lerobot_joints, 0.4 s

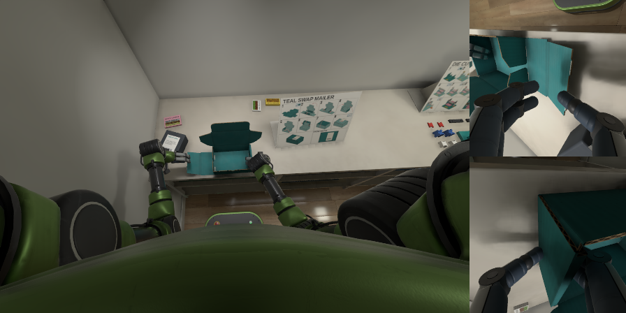R joints -20 -10 86 -33 -63 -55, 459 -116 34, 40 32 -86, -16 95 28, 7, tips 0 -14 145, 12 11 146, -12 10 145. L joints 16 -4 92 0 -79 -104, 452 237 94, 12 -61 -78, 7 79 -60, 24, tips 0 22 145, 12 -20 146, -12 -19 146. Torso joints 797. Base. Camera 89 -3 978, 39 -2 -92, -6 -100 0
{"right_j1.pos": -19.9, "right_j2.pos": -10.2, "right_j3.pos": 86.5, "right_j4.pos": -32.7, "right_j5.pos": -63.2, "right_j6.pos": -54.7, "right_grip.pos": 5, "right_thumb_x.pos": 0.0, "right_thumb_y.pos": -13.5, "right_thumb_z.pos": 144.7, "right_index_x.pos": 11.5, "right_index_y.pos": 10.5, "right_index_z.pos": 145.9, "right_middle_x.pos": -11.5, "right_middle_y.pos": 9.7, "right_middle_z.pos": 145.1, "left_j1.pos": 15.8, "left_j2.pos": -4.1, "left_j3.pos": 92.0, "left_j4.pos": -0.3, "left_j5.pos": -79.5, "left_j6.pos": -104.3, "left_grip.pos": 19, "left_thumb_x.pos": 0.0, "left_thumb_y.pos": 21.5, "left_thumb_z.pos": 145.2, "left_index_x.pos": 11.5, "left_index_y.pos": -19.9, "left_index_z.pos": 146.5, "left_middle_x.pos": -11.5, "left_middle_y.pos": -19.4, "left_middle_z.pos": 146.1, "t1.pos": 797.0, "forward.pos": 0.0, "left.pos": 0.0, "turn_left.pos": 0.0}

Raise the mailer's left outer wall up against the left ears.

{"right_j1.pos": -19.9, "right_j2.pos": -10.2, "right_j3.pos": 86.5, "right_j4.pos": -32.7, "right_j5.pos": -63.1, "right_j6.pos": -54.6, "right_grip.pos": 0, "right_thumb_x.pos": 0.0, "right_thumb_y.pos": -8.5, "right_thumb_z.pos": 143.0, "right_index_x.pos": 11.5, "right_index_y.pos": 7.6, "right_index_z.pos": 144.7, "right_middle_x.pos": -11.5, "right_middle_y.pos": 2.4, "right_middle_z.pos": 142.1, "left_j1.pos": 22.4, "left_j2.pos": -1.5, "left_j3.pos": 83.6, "left_j4.pos": 4.0, "left_j5.pos": -74.3, "left_j6.pos": -111.9, "left_grip.pos": 19, "left_thumb_x.pos": 0.0, "left_thumb_y.pos": 21.8, "left_thumb_z.pos": 145.3, "left_index_x.pos": 11.5, "left_index_y.pos": -20.8, "left_index_z.pos": 147.0, "left_middle_x.pos": -11.5, "left_middle_y.pos": -19.5, "left_middle_z.pos": 146.0, "t1.pos": 797.0, "forward.pos": 0.0, "left.pos": 0.0, "turn_left.pos": 0.0}
